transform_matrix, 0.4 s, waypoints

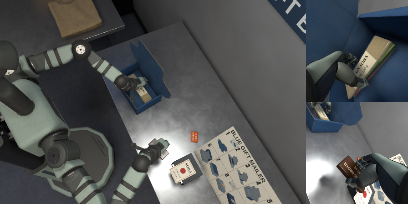R 418 -380 962, -2 -1 -100, 99 17 -2, 40, tips 13 12 104, 18 64 106, 3 64 106, -10 63 102. L 560 -15 841, 2 20 -98, -100 6 -1, 60, tips 13 -3 105, 18 -75 105, 3 -75 105, -10 -76 102. Base. Camera 221 -534 2097, 26 29 -92, 81 -59 4
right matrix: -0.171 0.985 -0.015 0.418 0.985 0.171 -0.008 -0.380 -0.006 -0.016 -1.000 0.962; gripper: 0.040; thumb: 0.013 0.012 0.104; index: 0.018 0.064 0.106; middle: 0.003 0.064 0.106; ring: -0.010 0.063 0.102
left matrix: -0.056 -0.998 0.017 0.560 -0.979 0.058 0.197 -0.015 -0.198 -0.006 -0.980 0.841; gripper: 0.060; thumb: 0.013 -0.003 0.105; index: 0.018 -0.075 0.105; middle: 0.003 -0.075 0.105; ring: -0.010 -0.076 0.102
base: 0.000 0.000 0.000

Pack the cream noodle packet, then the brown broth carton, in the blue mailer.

right matrix: -0.170 0.985 -0.015 0.449 0.985 0.169 -0.011 -0.303 -0.008 -0.017 -1.000 0.962; gripper: 0.025; thumb: 0.013 0.033 0.101; index: 0.018 0.054 0.104; middle: 0.003 0.057 0.104; ring: -0.010 0.060 0.101
left matrix: -0.056 -0.998 0.017 0.552 -0.979 0.058 0.197 -0.009 -0.198 -0.006 -0.980 0.901; thumb: 0.013 -0.002 0.105; middle: 0.003 -0.076 0.105
base: 0.000 0.000 0.001
